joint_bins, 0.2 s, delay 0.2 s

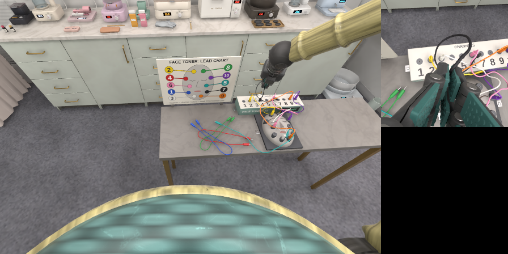R joints 136 35 18 113 74 38 97, 783 -349 271, 47 -17 -87, -35 -94 0, 3. Torso joints 790. Base. Camera 124 -1 810, 60 0 -80, 0 -100 0

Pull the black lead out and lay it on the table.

127 125 128 121 141 140 141 0 128 128 128 128
